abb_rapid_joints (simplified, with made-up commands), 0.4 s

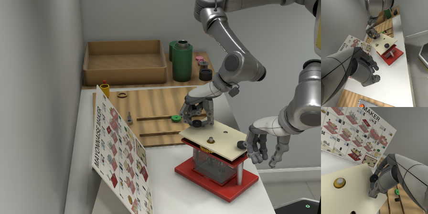R joints 85 25 -92 99 54 -95 131, 662 15 155, 3 0 -100, 82 -58 2, 12, tips 16 30 122, 18 70 123, 7 49 68, -11 46 60. L joints 49 64 -28 90 104 -84 -46, 654 359 247, 0 0 -100, -22 98 0, 14, tips 16 -35 134, 25 -66 135, 6 -66 135, -11 -66 131. Torso joints 815. Base. Camera 1282 1121 925, -36 -80 -49, -91 41 0
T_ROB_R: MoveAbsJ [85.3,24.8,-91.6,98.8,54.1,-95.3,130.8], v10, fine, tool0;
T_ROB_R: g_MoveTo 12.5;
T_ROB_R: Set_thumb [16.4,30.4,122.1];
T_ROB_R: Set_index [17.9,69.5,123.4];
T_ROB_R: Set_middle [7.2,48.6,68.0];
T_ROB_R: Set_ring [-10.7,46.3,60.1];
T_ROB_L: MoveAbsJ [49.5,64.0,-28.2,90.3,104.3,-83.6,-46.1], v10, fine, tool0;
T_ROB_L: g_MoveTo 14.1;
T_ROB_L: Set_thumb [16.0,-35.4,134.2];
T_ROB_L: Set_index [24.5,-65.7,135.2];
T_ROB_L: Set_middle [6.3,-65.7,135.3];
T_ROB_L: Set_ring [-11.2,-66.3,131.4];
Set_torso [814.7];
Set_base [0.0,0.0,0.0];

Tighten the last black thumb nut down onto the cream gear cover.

T_ROB_R: MoveAbsJ [85.4,23.9,-91.0,97.7,55.6,-97.1,131.8], v20, fine, tool0;
T_ROB_R: g_MoveTo 0.0;
T_ROB_R: Set_thumb [16.4,47.5,116.9];
T_ROB_R: Set_index [20.9,52.6,115.6];
T_ROB_R: Set_middle [7.2,48.1,68.4];
T_ROB_R: Set_ring [-10.7,46.1,60.3];
T_ROB_L: MoveAbsJ [49.4,64.1,-28.2,90.4,104.3,-83.5,-46.1], v10, fine, tool0;
T_ROB_L: g_MoveTo 14.2;
T_ROB_L: Set_thumb [15.8,-35.8,134.3];
T_ROB_L: Set_index [24.7,-65.8,135.0];
T_ROB_L: Set_middle [6.3,-65.5,135.4];
T_ROB_L: Set_ring [-11.3,-66.2,131.4];
Set_base [0.1,0.0,0.0];
